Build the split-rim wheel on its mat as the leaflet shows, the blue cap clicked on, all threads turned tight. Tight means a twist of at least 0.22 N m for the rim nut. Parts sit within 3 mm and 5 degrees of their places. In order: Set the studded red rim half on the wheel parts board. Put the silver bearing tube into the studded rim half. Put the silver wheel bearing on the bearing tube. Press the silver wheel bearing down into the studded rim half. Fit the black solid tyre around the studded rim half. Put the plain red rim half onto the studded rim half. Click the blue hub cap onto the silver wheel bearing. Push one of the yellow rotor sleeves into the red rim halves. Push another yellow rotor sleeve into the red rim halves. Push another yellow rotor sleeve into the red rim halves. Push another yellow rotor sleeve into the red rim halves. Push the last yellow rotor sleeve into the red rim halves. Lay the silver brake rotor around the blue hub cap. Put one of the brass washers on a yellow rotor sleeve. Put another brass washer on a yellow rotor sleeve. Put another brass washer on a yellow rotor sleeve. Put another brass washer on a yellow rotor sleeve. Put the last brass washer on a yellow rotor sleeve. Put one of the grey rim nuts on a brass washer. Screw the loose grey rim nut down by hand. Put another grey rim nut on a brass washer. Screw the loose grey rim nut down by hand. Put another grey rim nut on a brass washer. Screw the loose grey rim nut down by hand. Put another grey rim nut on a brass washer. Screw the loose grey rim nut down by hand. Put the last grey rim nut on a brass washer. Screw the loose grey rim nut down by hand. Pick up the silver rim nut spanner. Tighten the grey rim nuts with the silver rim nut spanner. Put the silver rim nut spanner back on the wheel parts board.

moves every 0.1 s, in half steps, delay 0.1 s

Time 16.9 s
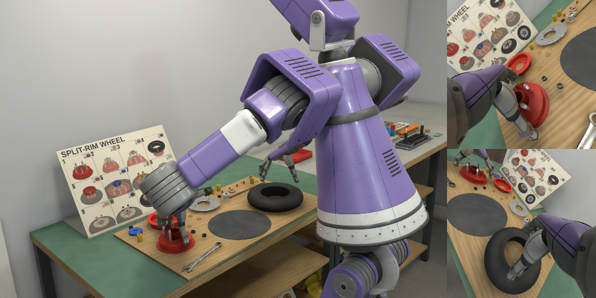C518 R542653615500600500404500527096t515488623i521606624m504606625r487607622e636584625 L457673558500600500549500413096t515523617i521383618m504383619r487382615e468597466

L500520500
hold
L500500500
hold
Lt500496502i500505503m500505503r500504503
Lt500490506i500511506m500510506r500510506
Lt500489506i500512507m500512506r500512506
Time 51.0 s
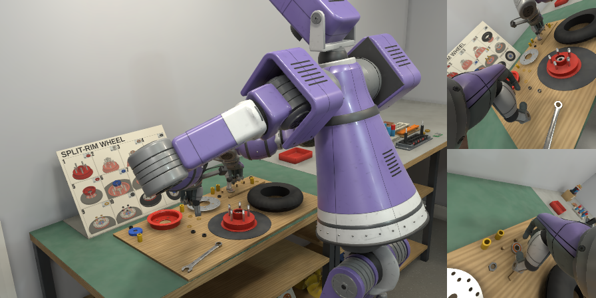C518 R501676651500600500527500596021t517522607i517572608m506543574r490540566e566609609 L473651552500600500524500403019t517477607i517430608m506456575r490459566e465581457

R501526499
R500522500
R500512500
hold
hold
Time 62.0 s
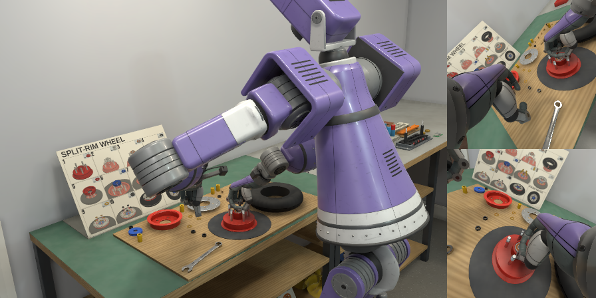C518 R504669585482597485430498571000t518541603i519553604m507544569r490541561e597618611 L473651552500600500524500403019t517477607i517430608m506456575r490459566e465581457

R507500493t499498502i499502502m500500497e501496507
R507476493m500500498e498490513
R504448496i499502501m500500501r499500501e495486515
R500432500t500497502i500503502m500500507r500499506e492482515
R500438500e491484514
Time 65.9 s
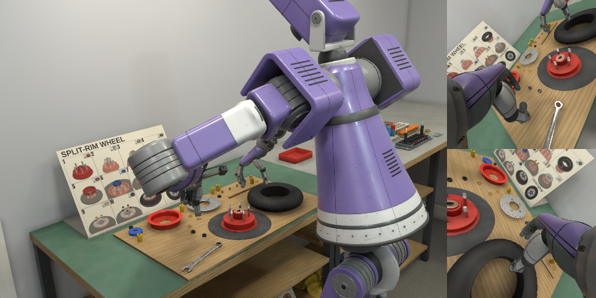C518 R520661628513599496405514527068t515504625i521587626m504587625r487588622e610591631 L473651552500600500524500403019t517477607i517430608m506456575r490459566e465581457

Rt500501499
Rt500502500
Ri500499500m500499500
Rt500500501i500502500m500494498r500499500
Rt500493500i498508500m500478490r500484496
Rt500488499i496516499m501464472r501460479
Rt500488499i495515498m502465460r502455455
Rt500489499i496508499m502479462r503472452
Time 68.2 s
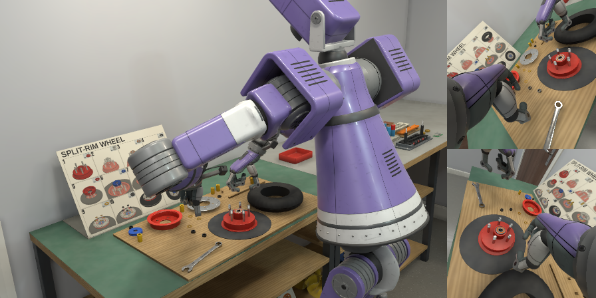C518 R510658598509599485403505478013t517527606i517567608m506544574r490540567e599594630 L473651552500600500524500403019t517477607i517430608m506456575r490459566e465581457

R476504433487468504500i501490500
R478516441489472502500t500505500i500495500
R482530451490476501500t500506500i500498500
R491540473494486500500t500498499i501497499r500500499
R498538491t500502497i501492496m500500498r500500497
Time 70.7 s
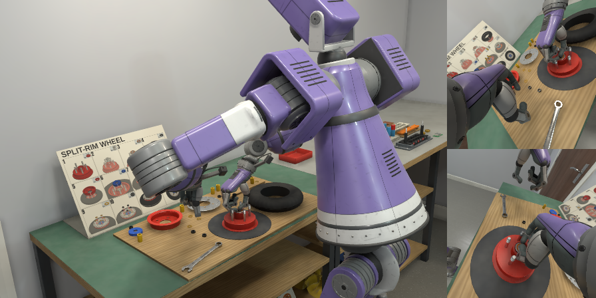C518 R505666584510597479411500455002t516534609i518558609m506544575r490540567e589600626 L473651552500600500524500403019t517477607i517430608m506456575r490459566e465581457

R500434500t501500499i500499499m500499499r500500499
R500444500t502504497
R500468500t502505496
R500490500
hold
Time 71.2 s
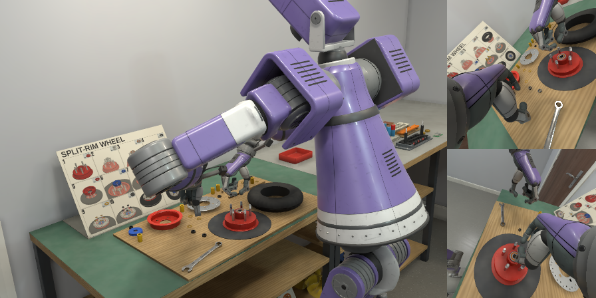C518 R505654584511597479411500455000t517536606i518557608m506544574r490540566e590595629 L473651552500600500524500403019t517477607i517430608m506456575r490459566e465581457

R500500500
hold
Rt500495505i499508504m499501504r500500501
Rt500473516i498528510m498512524r499502515
Rt497445512i497552507m497546540r497525542
Rt495437497i502556497m497577530r495568544
Rt498454485i505537492m499574508r498585522
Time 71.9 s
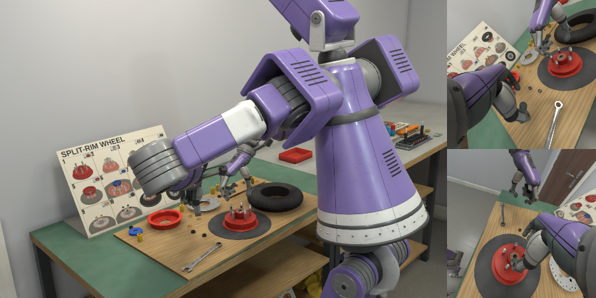C518 R505654584511597479411500455094t515487621i516607617m503585615r487564609e590595629 L473651552500600500524500403019t517477607i517430608m506456575r490459566e465581457

Rt499478487i505523490r500560500
Rt501493492m501517493
Rt501497497r501511494
R501498501t501502501i500499501m501498502r500502501
R502488509501504499500t500508507i500492507m500492507r500494506
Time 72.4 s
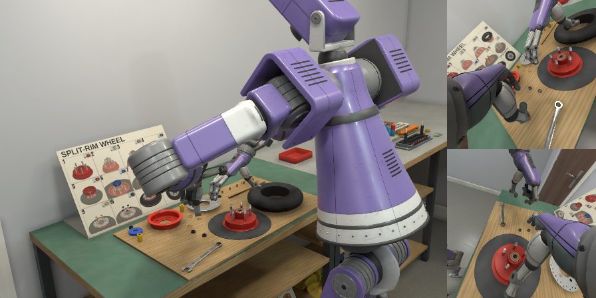C518 R505654584511597478411500455096t515464607i521629608m504630608r487628607e590595629 L473651552500600500524500403019t517477607i517430608m506456575r490459566e465581457

R506480521504510499500t500511509i500489510m500488510r500488509
R515490540507520499500t500511508i500489509m500488509r500487509
R523508558510528499500t500508505i500487508m500488508r500488508e542484510
R526518569511534498500t500505503i500485508m500488507r500488506
R524518570513536496500t500503502i500487507m500488506r500488503
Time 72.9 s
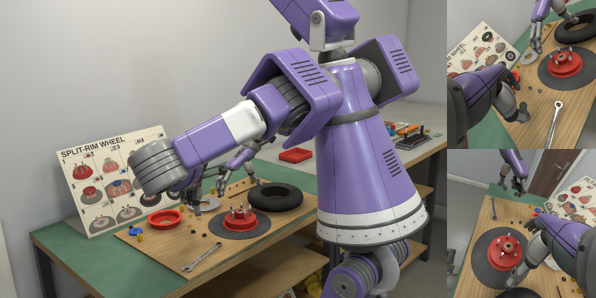C518 R509653596508598484403504474096t515478618i521611621m504612622r487609620e599591631 L473651552500600500524500403019t517477607i517430608m506456575r490459566e465581457

R525518572514536495500t500504502i500489504m500488503r500488501
R525518572514534495500t500506503i500490502m500489501r500488500
R525518572513534493500t500508504i500490500m500488500r500487500
R524518570512534492500t500510504i500488500m500488500r500494500
R523518569512534492500t500511503i500496500m500495500r500495500
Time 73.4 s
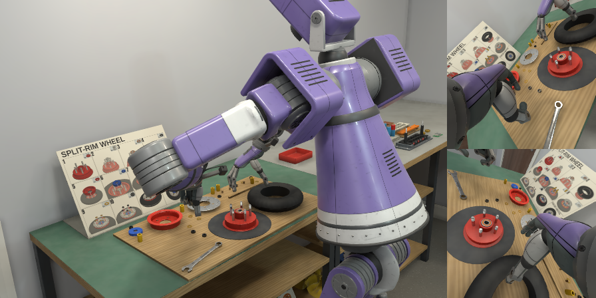C518 R516658615510599492401510507090t515488623i521592625m504593625r487590621e607591631 L473651552500600500524500403019t517477607i517430608m506456575r490459566e465581457

R521518565510532493500t500510502i500495500m500495500
R518514552507524493500t500508500m500497500
R511508536506516495500t500511500r500499500
R506504519t500504500i500498500
Rt500513501i500492500m500495500
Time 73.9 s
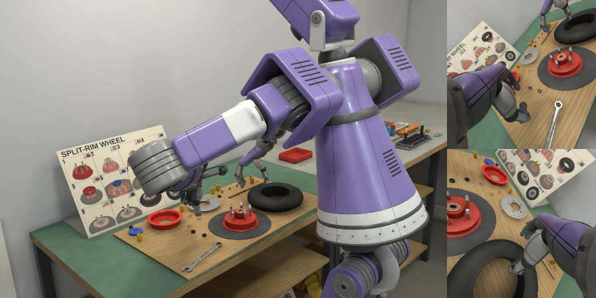C518 R520661628514599496405514527069t515503624i521587625m504588625r488588621e609591631 L473651552500600500524500403019t517477607i517430608m506456575r490459566e465581457

R500500500500500500500t500503500i501500500m500499500
R499500499t500509500i500497500m500498500
Rt500498499i500504500m500502500 Li500499500
Lt513493503i499492503m500500505r500501501
Lt536475500i500469509m498491529r500500518
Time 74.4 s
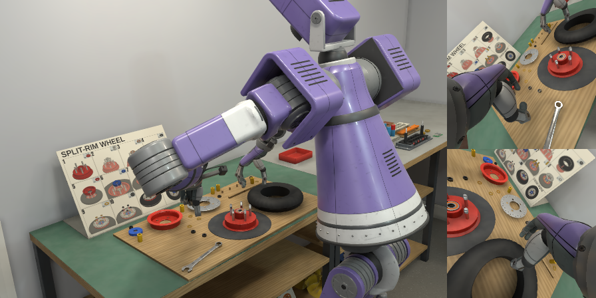C518 R520661627514599496405514527063t515508624i521586625m504586625r488588621e609591631 L473651552500600500524500403019t520476608i517428609m506456576r490460566e465581457

Lt547456489i502442499m497449550r497477546
Lt537442474i506443489m498405531r494426547
Lt508442466i508460481m500405500r493399514
Lt491459473i508486490r496420486
Lt488480487i505494495r500472487
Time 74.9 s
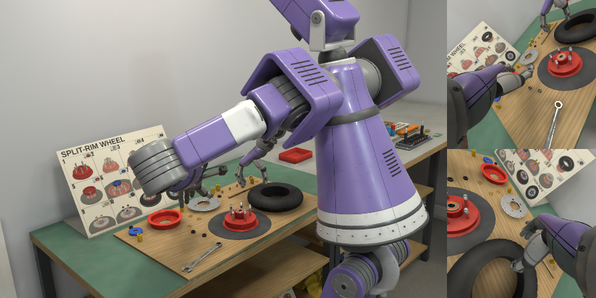C518 R520661627514599496405514527065t515506624i521587625m504587625r488588621e609591631 L473651552500600500524500403031t565404578i524360600m504355611r483366608e465581457

Lt494497500i499508509m500499499r500497496
Lt497514510i492537525m499542518r501525514
Lt489529514i490570528m500589504r503567510
Lt477541509i495575516m502595468r506591477
Lt468542497i499556501m503560450r506570452
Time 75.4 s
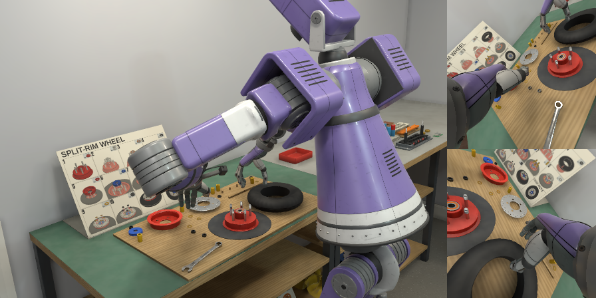C518 R520661627514599496405514527065t515506624i521587625m504587625r488588621e609591631 L473651552500600500524500403000t547424588i516422629m504437612r487430614e465581457

Lt476530493i501529496r503530453
Lt486518496r501505477
Lt496506497m500500496r500500492
L503500503t499502499i500502499
L515500513504500499500t498502499i500502499m500500499
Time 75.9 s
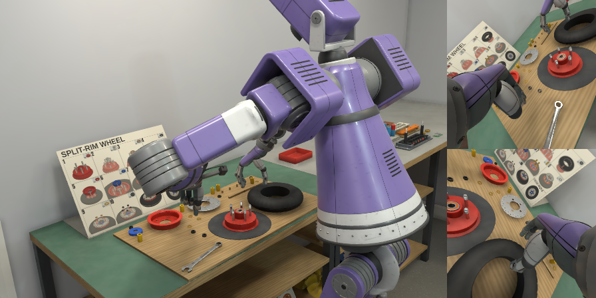C518 R520661627514599496405514527065t515506624i521587625m504587625r488588621e609591631 L473651552500600500524500403000t523455581i517451625m506456575r490460567e465581457

L530502527510502499500t499501499
L549504542514504501500t499500499i500499500
L566504556518504499500t499499499i500498501
L577504565521504499500i500498501
L579506568523506498500
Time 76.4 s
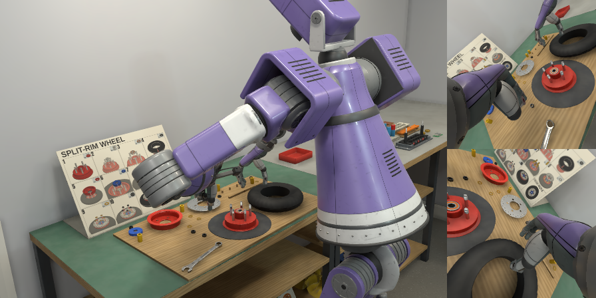C518 R520661627514599496405514527065t515506624i521587625m504587625r488588621e609591631 L487652564501599514521513403000t521456580i518453624m506456574r490460566e466592464

L579506568523506498500
L579506568523506498500e528572551
Re500494503 L573510561521504499500e532564547
L563514553518504499500
L538524533510504499500
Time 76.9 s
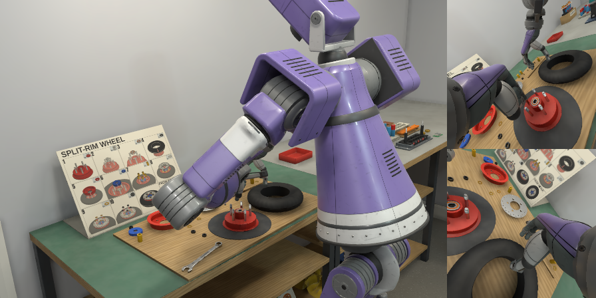C518 R520661628513599496405514527065t515506624i521587625m504587625r488588621e609590631 L506654582503595532517531407000t521455580i518452625m506456574r490460566e474610476

L517534512504502499500
L504536502
L500530500
L500518500
L500506500
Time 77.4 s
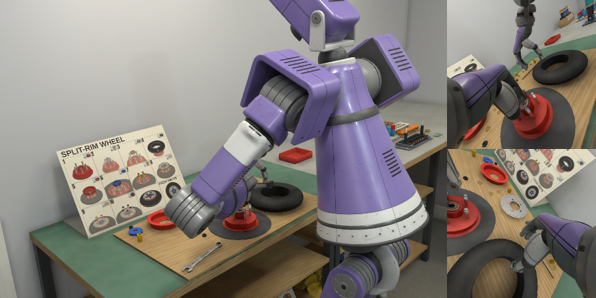C518 R520661627514599496405514527065t515506624i521587625m504587625r488588621e609590631 L509661584504594534516533407000t521455580i518452625m506456574r490460566e478614477

hold
hold
L497504503
L494508505
L494512505
L498512504
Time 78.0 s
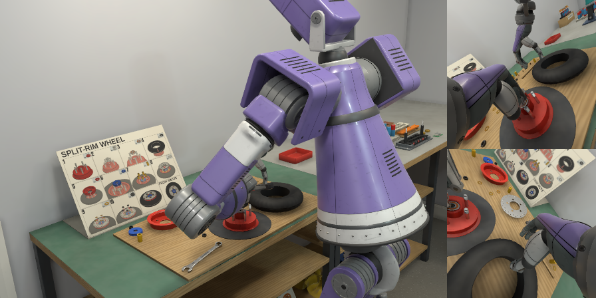C518 R520661627514599496405514527065t515506624i521587625m504587625r488588621e609590631 L508663584504594534516533407000t521455580i518452625m506456574r490460566e478615477

L501514501
L500514500
L500518497
L500522497
L499520499
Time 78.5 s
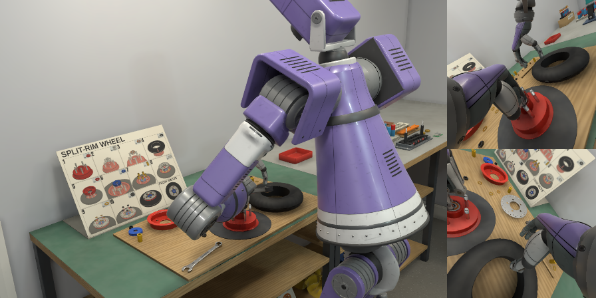C518 R520661627514599496405514527065t515506624i521587625m504587625r488588621e609590631 L508664585504594535516534407000t521455580i517452625m506456574r490460566e479616477

Li499500500
hold
hold
L499504499
L499488499
L497468500
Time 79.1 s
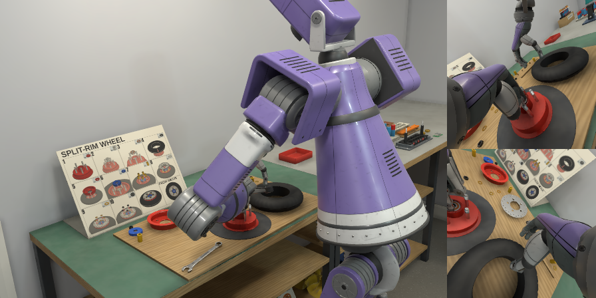C518 R520662627514599496405514527065t515506624i521587625m504587625r488588621e609590631 L508664585504594534516533407000t521455580i517452625m506456574r490460566e479615477

L496450498
L489442488497500500500e469466499
L474444475493498501500
L452462457486496502500
L436486442482494501500
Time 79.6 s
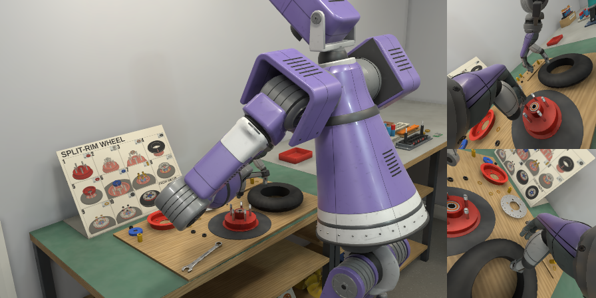C518 R520661628514599496405514527065t515506624i521587625m504587625r488588621e609590631 L502651579502596529518528406000t521455580i517452625m506456574r490460566e471606475

L428498433479494501500
L428500433479496501500
L425500433477496502500
L428500436479494501500
L434500441482494501500
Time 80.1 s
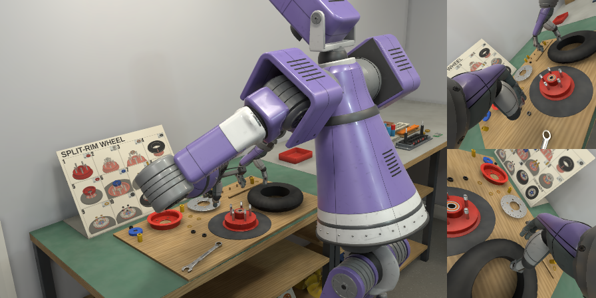C518 R520661627514599496405514527065t515506624i521587625m504587625r488588621e609590631 L483651561500599510522510403000t521455580i517452625m506456574r490460566e466589462

L444500448484496501500
L458500460487498501500
L470500473490498501500
L485502487
L494502497497500500500
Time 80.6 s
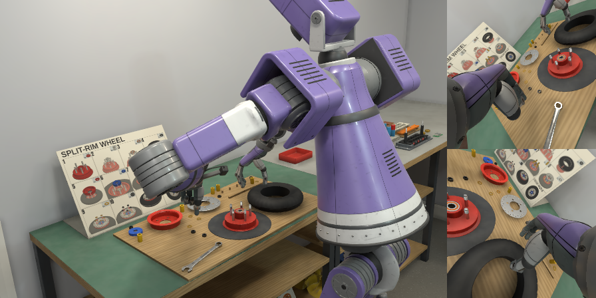C518 R520661627514599496405514527065t515506624i521587625m504587625r488588621e609590631 L473651551500600501524501403000t521455580i517452625m506456574r490460566e465581456

hold
hold
L514500512504500499500e497504508
L530502527510502499500e496514517
L549504542514504501500
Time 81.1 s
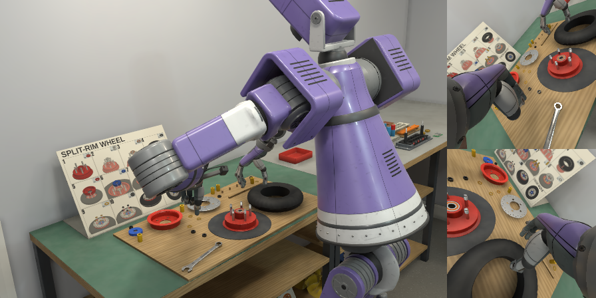C518 R520661627514599496405514527065t515506624i521587625m504587625r488588621e609590631 L475651554500600503524503403000t521455580i517452625m506456574r490460566e465582458

L563504553518504499500
L574504562521504499500
L575504567523506498500
L577504568523506498500
L578506567523506498500
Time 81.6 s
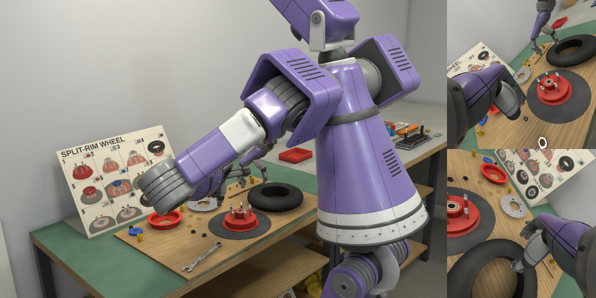C518 R520661627514599496405514527065t515506624i521587625m504587625r488588621e609590631 L494652571502598522519521404000t521455580i517452625m506456574r490460566e468599469

L568514559521506499500
L556522549518504499500e533554532
L534532528511502498500e526536519
L517538512504502499500
L503538503
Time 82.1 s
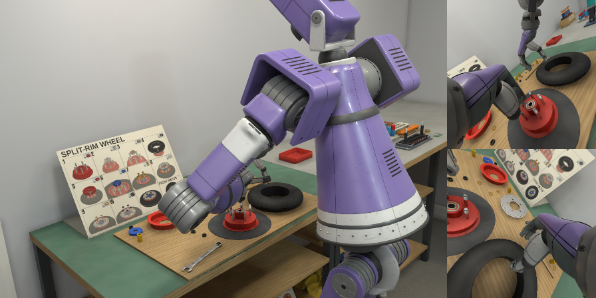C518 R520661627514599496405514527065t515506624i521587625m504587625r488588621e609590631 L506658582504594534517533407000t521455580i517452625m506456574r490460566e476611476

L500534500
L499526499
L500520500
L500516500
L500518500
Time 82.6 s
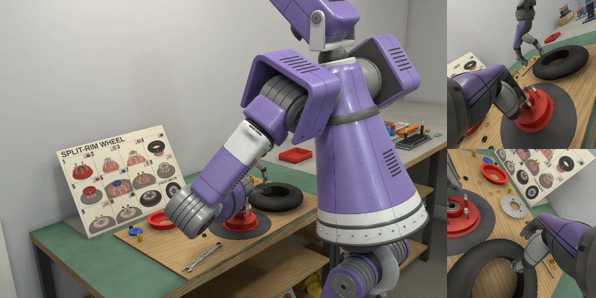C518 R520661627514599496405514527065t515506624i521587625m504587625r488588621e609590631 L506665582504594534516533407000t521455580i517452625m506456574r490460566e478614475

L500522497
L500528497
Li500499500
L499526496
hold
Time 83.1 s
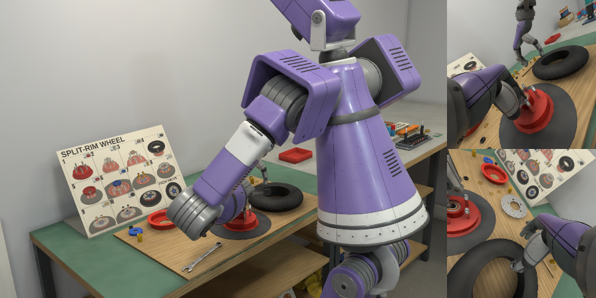C518 R520661627514599496405514527065t515506624i521587625m504587625r488588621e609590631 L506665583504593535516534407000t521456580i517454624m506456574r490460566e479614475

hold
L499510496
L499496496
L499478499i499497501
L499460499
L496442496i500498501
